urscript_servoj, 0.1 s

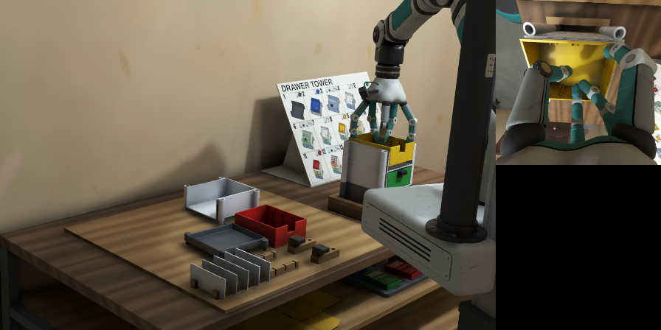R joints 13 41 76 1 66 15, 674 -137 991, -5 3 -100, 88 -47 -6, 14, tips 0 -29 146, 65 -18 148, 6 4 145, -6 4 145, -65 -19 148. Torso joints 685. Base. Camera -932 890 1447, 89 -37 -28, -37 -93 5
servoj([0.2270, 0.7187, 1.3220, 0.0174, 1.1523, 0.2602])
rq_move(233)
set_thumb([0.000, -0.029, 0.146])
set_index([0.065, -0.018, 0.148])
set_middle([0.006, 0.004, 0.145])
set_ring([-0.006, 0.004, 0.145])
set_little([-0.065, -0.019, 0.148])
set_torso([0.685])
set_base([0.000, 0.000, 0.0000])

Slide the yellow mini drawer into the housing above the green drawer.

servoj([0.2264, 0.7269, 1.3203, 0.0177, 1.1457, 0.2605])
rq_move(255)
set_index([0.086, -0.020, 0.143])
set_middle([0.003, 0.004, 0.144])
set_ring([-0.003, 0.003, 0.144])
set_little([-0.086, -0.021, 0.143])
set_base([0.000, 0.000, -0.0001])
